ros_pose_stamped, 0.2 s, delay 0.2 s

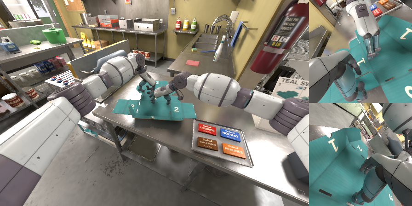R 800 -43 24, 28 -3 -96, 17 98 2, 82, tips 21 6 153, 30 110 154, 6 109 154. L 897 64 33, 0 26 -97, 1 97 26, 15, tips 24 -27 133, 27 -71 135, 9 -54 93. Base. Head 0 42. Camera 201 0 551, 74 0 -67, 0 -100 0
right_pose: {position: {x: 0.8002, y: -0.0430, z: 0.0241}, orientation: {x: 0.087, y: 0.986, z: -0.003, w: 0.144}}
right_gripper: {position: 0.0823}
right_thumb: {thumb_x: 0.0214, thumb_y: 0.0064, thumb_z: 0.1534}
right_index: {index_x: 0.0300, index_y: 0.1097, index_z: 0.1540}
right_middle: {middle_x: 0.0060, middle_y: 0.1087, middle_z: 0.1543}
left_pose: {position: {x: 0.8972, y: 0.0635, z: 0.0327}, orientation: {x: -0.005, y: -0.992, z: -0.129, w: 0.001}}
left_gripper: {position: 0.0152}
left_thumb: {thumb_x: 0.0243, thumb_y: -0.0272, thumb_z: 0.1334}
left_index: {index_x: 0.0274, index_y: -0.0712, index_z: 0.1355}
left_middle: {middle_x: 0.0088, middle_y: -0.0545, middle_z: 0.0932}
base: {forward: 0.0000, left: 0.0000, turn_left: 0.000}
head: {pan: 0.001, tilt: 0.733}

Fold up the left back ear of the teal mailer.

right_pose: {position: {x: 0.7998, y: -0.0433, z: 0.0135}, orientation: {x: 0.089, y: 0.986, z: 0.001, w: 0.141}}
right_gripper: {position: 0.0790}
right_thumb: {thumb_x: 0.0272, thumb_y: 0.0100, thumb_z: 0.1539}
right_index: {index_x: 0.0307, index_y: 0.1101, index_z: 0.1541}
right_middle: {middle_x: 0.0060, middle_y: 0.1079, middle_z: 0.1540}
left_pose: {position: {x: 0.9024, y: 0.0699, z: 0.0339}, orientation: {x: -0.006, y: -0.991, z: -0.133, w: 0.000}}
left_gripper: {position: 0.0084}
left_thumb: {thumb_x: 0.0244, thumb_y: -0.0332, thumb_z: 0.1314}
left_index: {index_x: 0.0277, index_y: -0.0641, index_z: 0.1326}
left_middle: {middle_x: 0.0088, middle_y: -0.0545, middle_z: 0.0912}
